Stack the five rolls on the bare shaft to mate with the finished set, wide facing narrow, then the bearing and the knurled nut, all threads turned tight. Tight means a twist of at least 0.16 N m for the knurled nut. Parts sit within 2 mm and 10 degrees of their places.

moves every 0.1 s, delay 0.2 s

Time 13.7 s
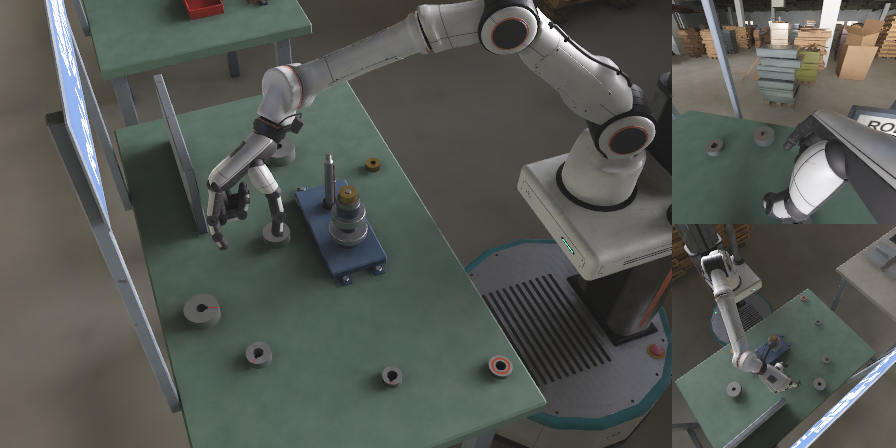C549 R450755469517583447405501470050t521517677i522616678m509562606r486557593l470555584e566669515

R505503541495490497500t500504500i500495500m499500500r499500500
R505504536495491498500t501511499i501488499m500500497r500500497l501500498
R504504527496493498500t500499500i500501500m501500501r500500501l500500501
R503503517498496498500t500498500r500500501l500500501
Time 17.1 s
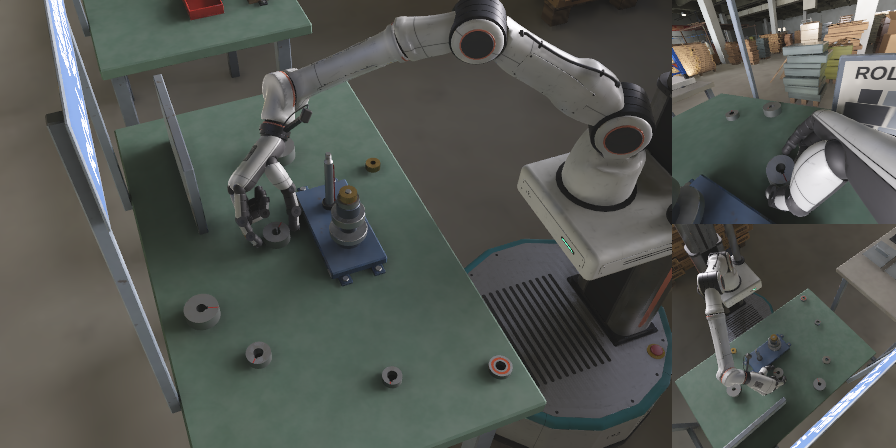C549 R460771481532577444413501451033t521529677i521605678m509562606r486557594l470556585e559680523

Rt500502499i500496499
Rt501510498i502490498m500500496r500501497l501500497
Rt501522496i502485497m500499495r500500496
Rt502522496i502483497m500500495r500500496l501501496
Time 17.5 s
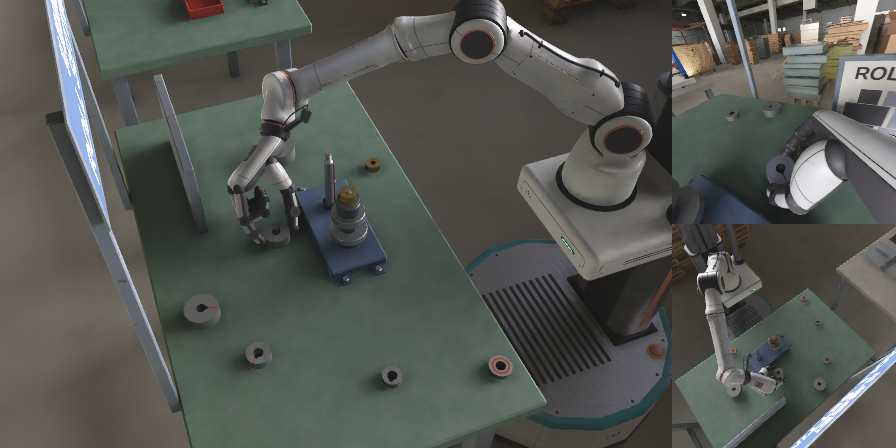C549 R459771481532577444413501451031t521529677i521602678m509562605r486557593l470556584e558680523

Rt502522495i502481496m500500495r500500496l501501496
Rm500500495r500500496
Rm500500496r500501496l501501497
Rt502520496m500500496r500501496l500501497
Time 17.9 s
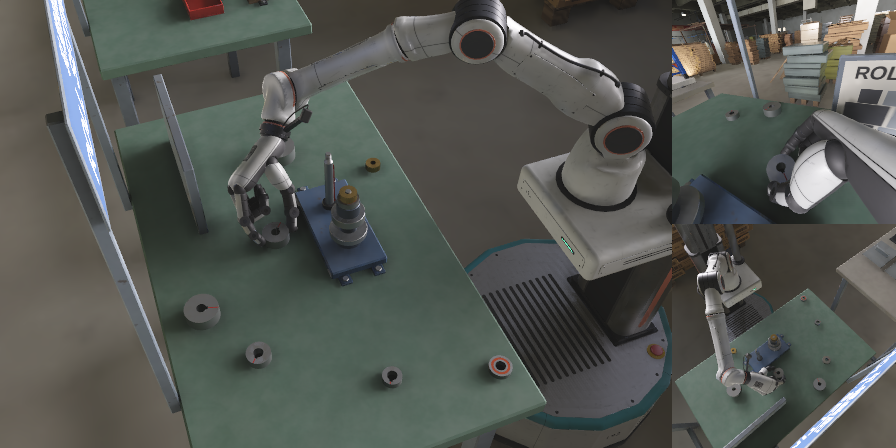C549 R460771481532577444413501451029t521532676i522602678m509561597r486557587l470557579e558680523

R501497500500501500500m500500496r500501496l500501497
R502489500500504500500
R503479501500507500500m500501496r500501496l500501497
R507465504500511500500
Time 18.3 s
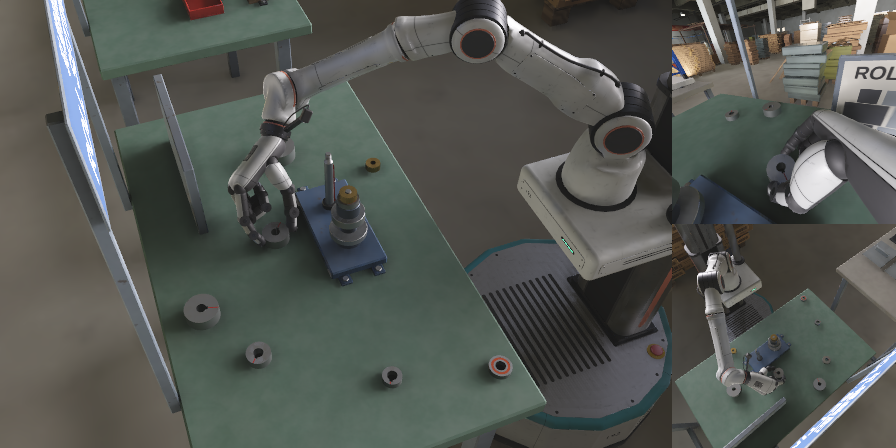C549 R460770481531577443412501453029t521531676i522602678m509561593r486558583l470558576e560678523

R512456507500514500500
R516451510500516501500m500502498r499502498l500501498
R518452511501516500500
R519453511501516499500
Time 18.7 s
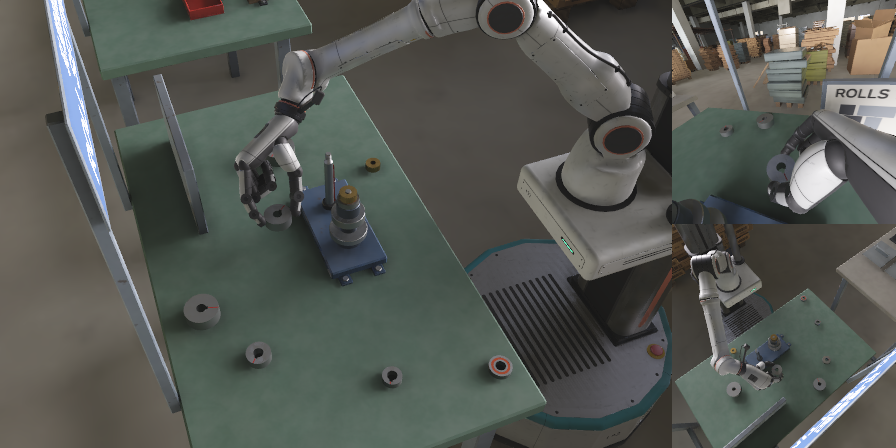C549 R463753483518576438404500473030t521531676i522602678m509563590r486559580l469559573e574661521

R520453510500516500500
R522457511500516500500
R523461512501516499500
R524467513501516499500
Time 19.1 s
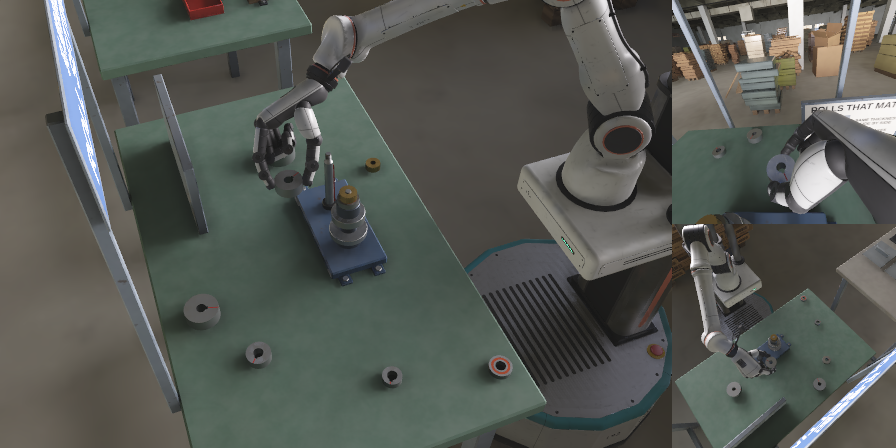C549 R471735488502576435400500498030t521531676i522602678m509564589r486560579l469560572e596646518

R526474514501516500500
R529485516501516500500
R530493517501515499500
R525500514500511499500
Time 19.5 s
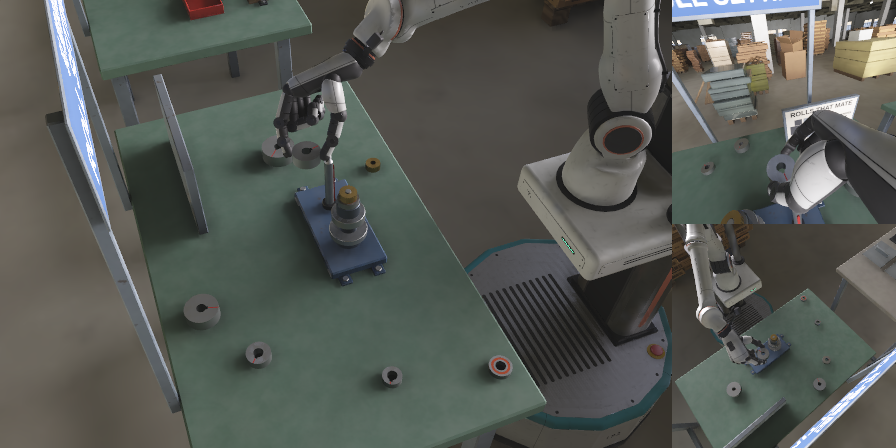C549 R481724495485577438403500524030t521531676i522602678m509564589r486560579l469560572e618638514

R517503510500507499500
R508503505
hold
hold
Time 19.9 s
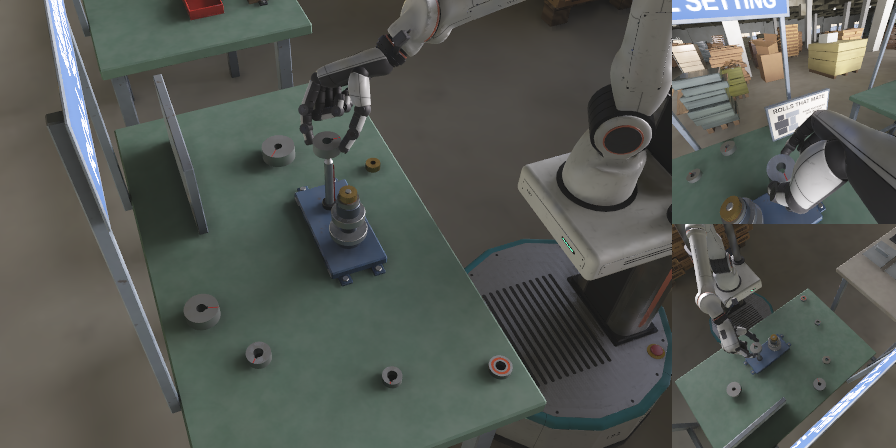C549 R489725499478576440407501536030t521531676i522602678m509564589r486560579l469560572e629637512

hold
hold
hold
R501498501
hold
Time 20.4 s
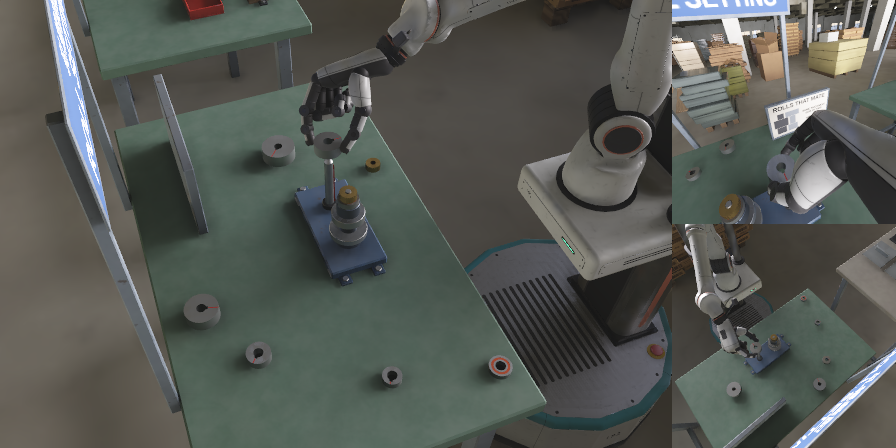C549 R488725499479577440406501535030t521531676i522602678m509564589r486560579l469560572e628637512

hold
R500499501
hold
Rt504520496r500501500
R501501500501501500500
R500507500503501500500
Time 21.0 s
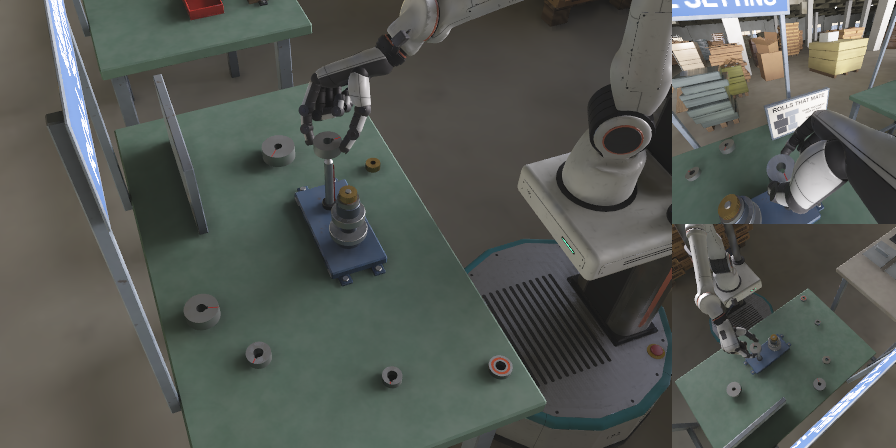C549 R488725499479577440406501535030t522531677i522602678m509564589r486561579l469560572e628637512

R500512500503501500500
R501515500
R501515500
R501516500
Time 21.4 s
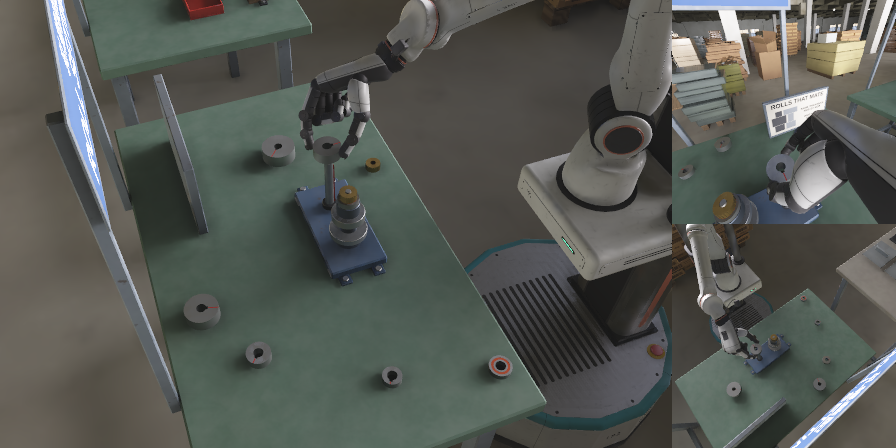C549 R488730499478579443407501536030t522531677i522602678m509564589r486561579l469560572e626637512

R501517501
R501521501
R500526500
R500530500
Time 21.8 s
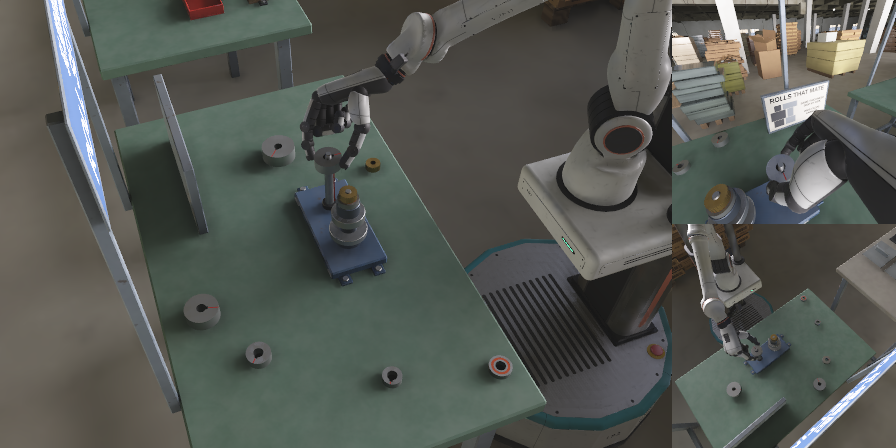C549 R488740500478579442407501536030t523531677i522602678m509564589r486561579l469560572e622638513

R500533500t501521496
R501534500
R501531500
R501527500
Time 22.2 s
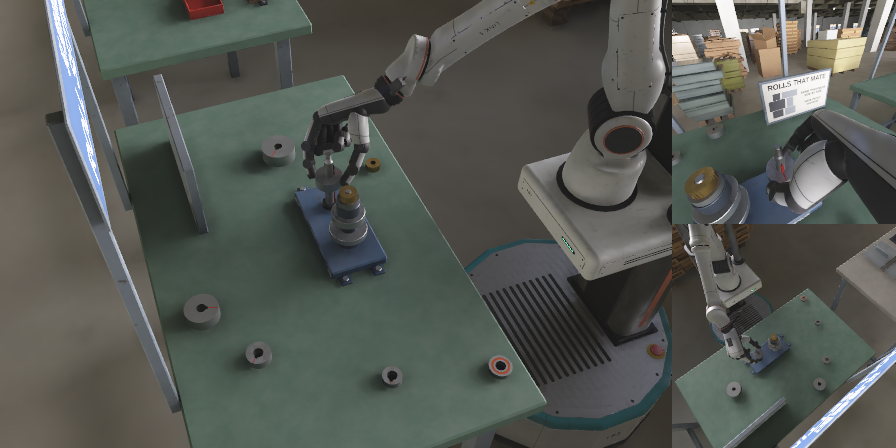C549 R488753500478579442407501536030t522531677i522602678m509564589r486561579l469560572e614639514

R501520500
R501513500
R500506500
hold
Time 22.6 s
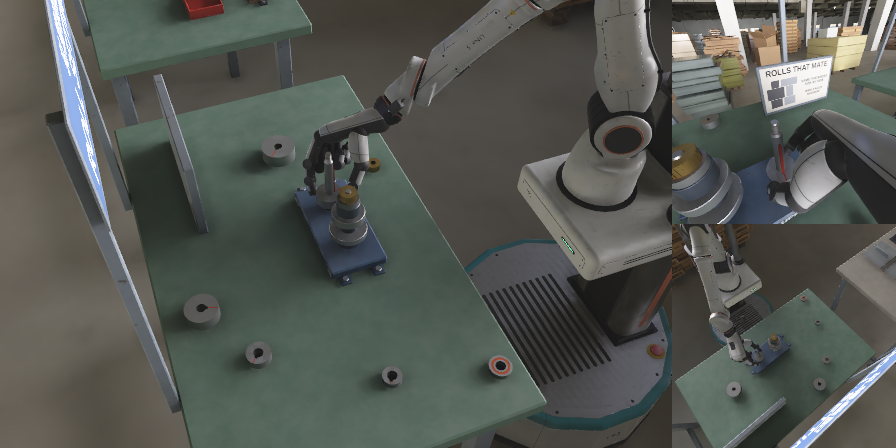C549 R488763500478579442407501536030t522531677i522602678m509564589r486561579l469560572e606641516

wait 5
Rt502518496i502483496
R501499499t501507499i501493499
R501490500t500499500i500501500
R502479501i500501500
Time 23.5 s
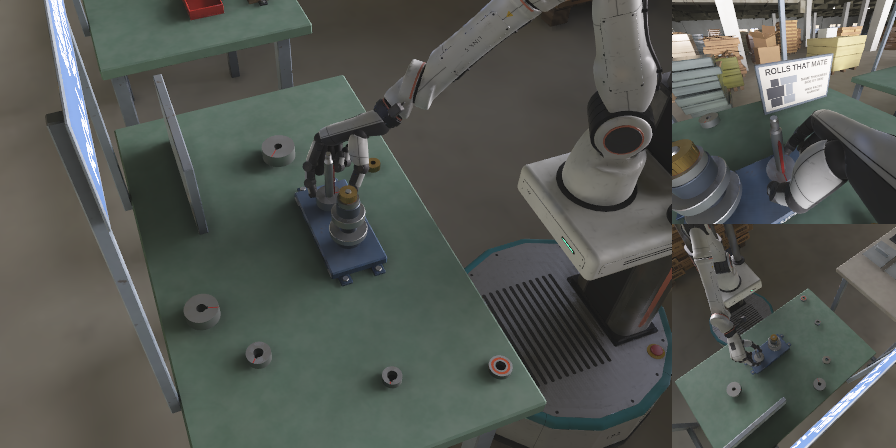C549 R488763500478579443407501536031t522531677i522603678m509564589r486561579l469560572e606641516

R502468503t500498500i500501500
R502465504t500495500i500505500m500499504r500499502l500499502
R502463504t500490500i500510500m500499508r500495505l501496504
R502462504t500488500i500512500m500499508r500497508l500498506
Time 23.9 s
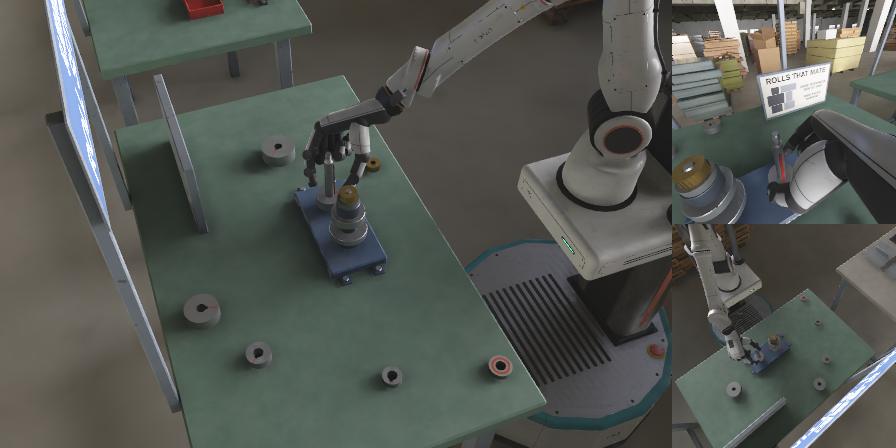C549 R489749501477579443407500537036t521527677i522606678m509564591r486560580l468559573e615639514

R503461501500501500500m500500509r500499505l502496506
R504461497500503500500m500500508r500500504l501499508
R506467490500504500500m500499507r500500503
R507474485500506499500r500500503
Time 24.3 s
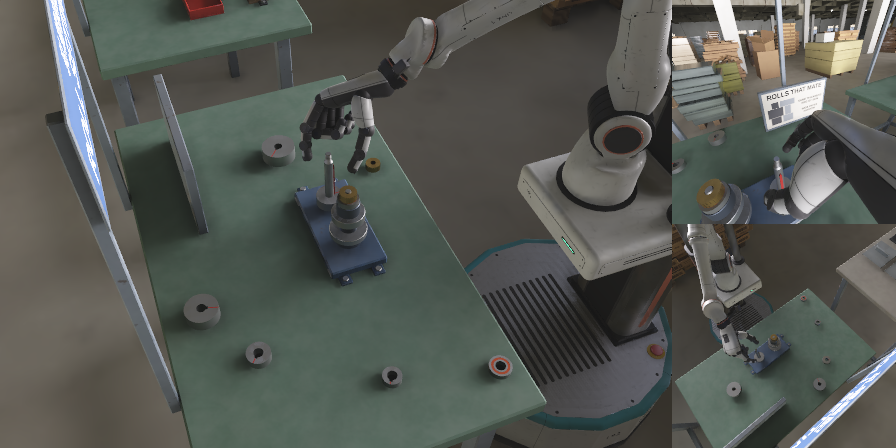C549 R490735501476579443408500539051t521517677i521616678m509563601r486558587l470555580e626637512

R508477483500507499500m500499502r500500503l501500502
R508478483500506500500r500500503
R507482485499506500500m500500501r500500503
R505484486499506500500r500500503
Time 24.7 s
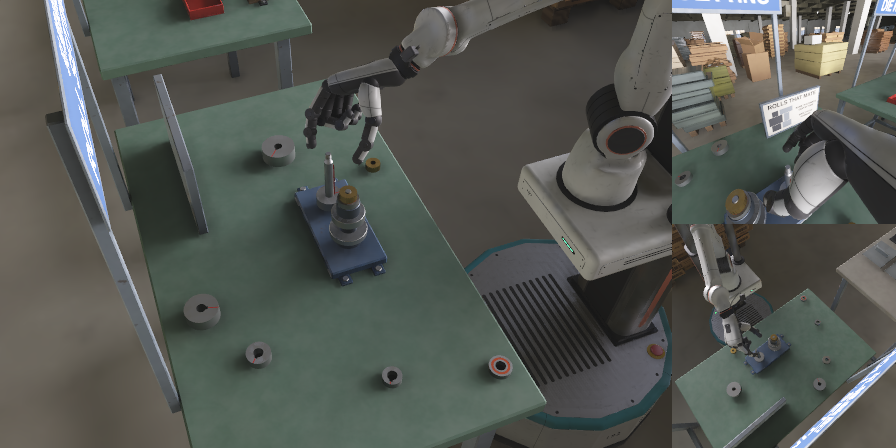C549 R492724494471579446412500547051t521516677i522616678m509562605r486557591l470555584e638637510

R505485486500505500500
R506484486500505500500
R506485486499506500500
R506484485499506500500
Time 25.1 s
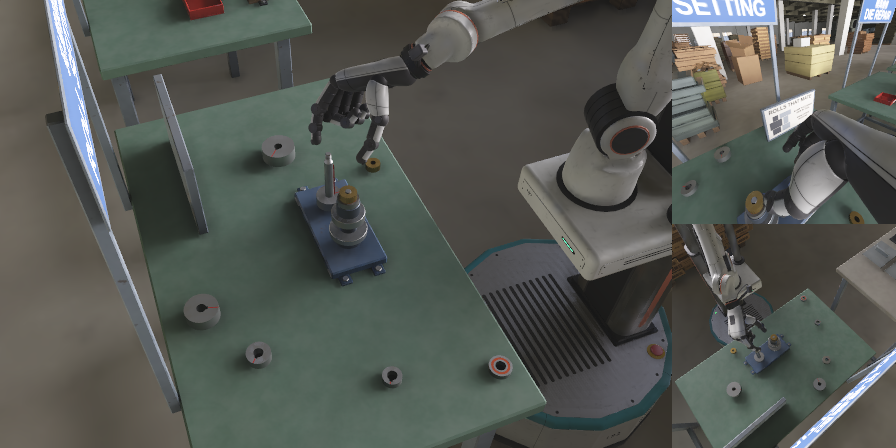C549 R495718488466579448416500555051t521516677i522616678m509562605r486557594l470555585e644637511

R506484484500506499500
R506483484500507500500
R506484484500507500500
R508484479500508500500
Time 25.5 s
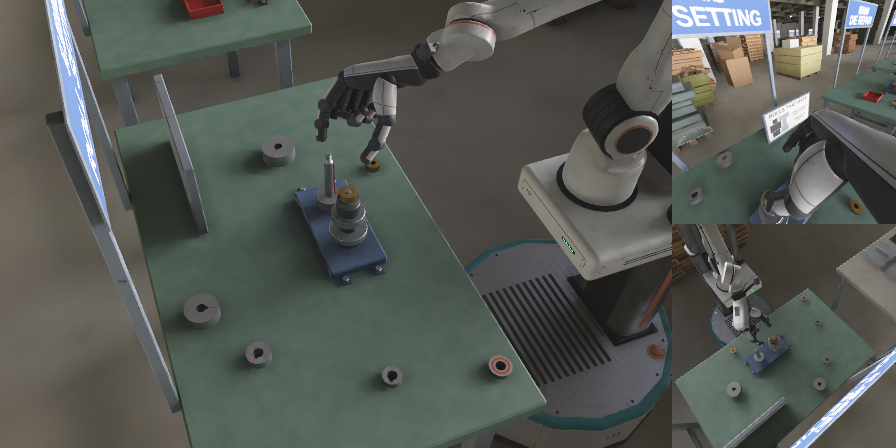C549 R497711482461578452422500563051t521516677i522616678m509562605r486557594l470555585e649638514

R511483473500511500500
R513483468500513500500
R514489463499514500500
R515496457499516500500
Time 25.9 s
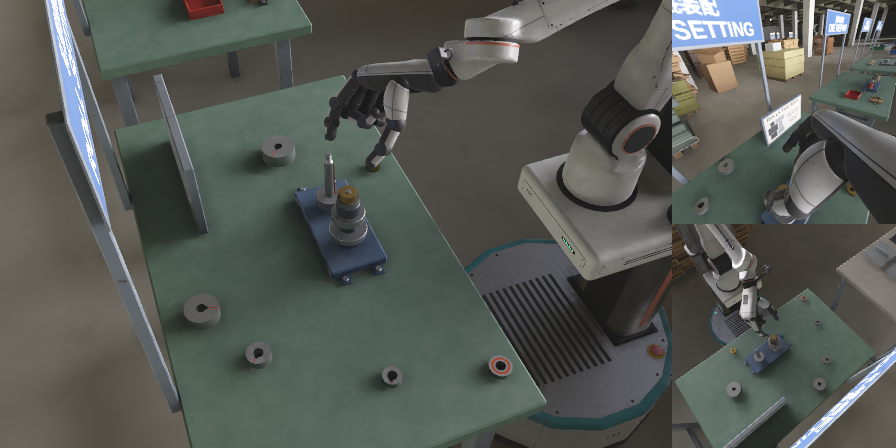C549 R501704471453578459433500575051t521516677i522616678m509562605r486557594l470555585e649638517

R516505454499517500500
R516514455500517499500
R516523455500517499500
R515530455499516499500
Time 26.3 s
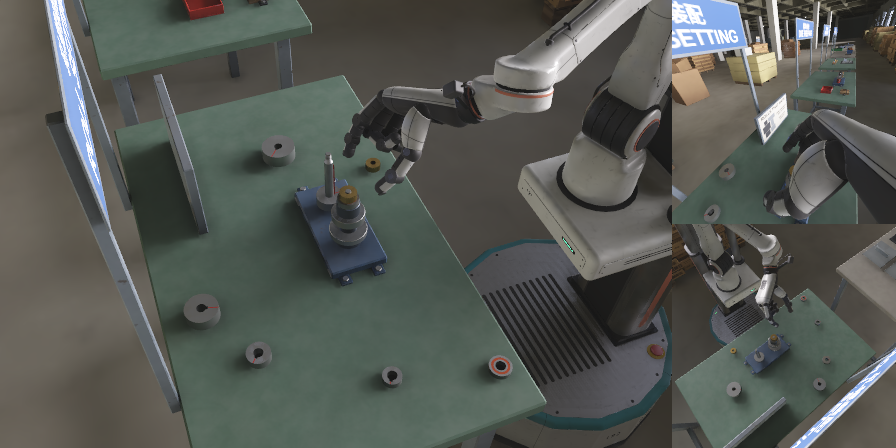C549 R507704453443577472455499589051t521516677i522616678m509562605r486557594l470555585e636637513

R515535458499515499500
R515538460499515499500
R514538462500514499500
R513538462500514499500
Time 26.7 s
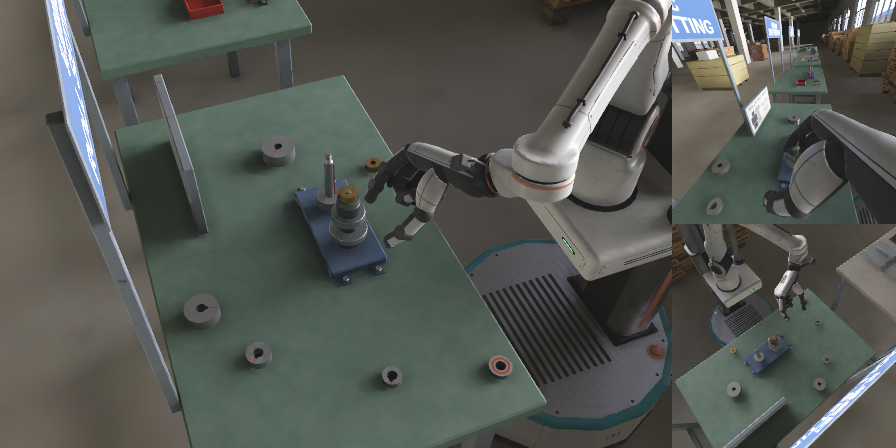C549 R513717435438577486479500598051t521516677i522616678m509562605r486557594l470555585e621640493

R514539462499514499500
R514539463499514499500
R514539463500514499500
R513539462500514499500
